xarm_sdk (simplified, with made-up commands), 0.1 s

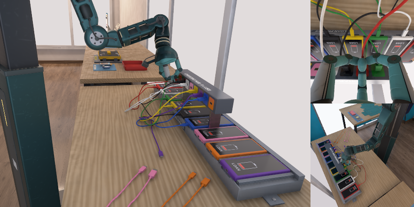R 416 -253 139, 33 -20 -92, 83 53 19, 11, tips 0 -14 136, 14 8 137, 11 -6 125. Base. Camera -324 -898 412, 65 67 -36, 73 -69 4
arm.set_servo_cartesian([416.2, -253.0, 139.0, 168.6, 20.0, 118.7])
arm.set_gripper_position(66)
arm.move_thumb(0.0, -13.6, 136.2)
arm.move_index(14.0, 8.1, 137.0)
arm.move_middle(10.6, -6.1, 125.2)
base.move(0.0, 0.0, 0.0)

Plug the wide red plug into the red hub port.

arm.set_servo_cartesian([420.4, -255.5, 138.8, 168.3, 20.2, 118.3])
arm.set_gripper_position(60)
arm.move_thumb(0.0, 7.4, 119.2)
arm.move_index(-14.0, -7.9, 110.0)
arm.move_middle(18.3, -10.8, 115.4)
base.move(0.2, 0.0, 0.0)
